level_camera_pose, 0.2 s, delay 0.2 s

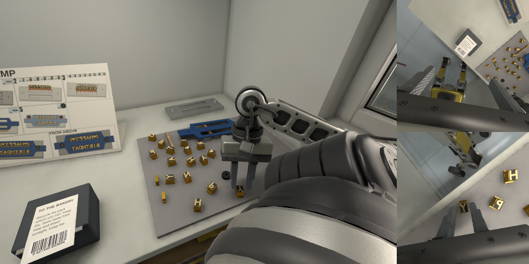R 109 366 293, -1 97 -26, -100 0 4, 28. L -271 1 155, 0 100 0, 58 0 82, 110. Base. Head -55 35. Camera 1277, 0 58 82, 100 0 0
R527591323499597474400500504028 L432500289500600500558500582110 B500500500 E500500

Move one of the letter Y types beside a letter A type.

R527596323499597474400500504028
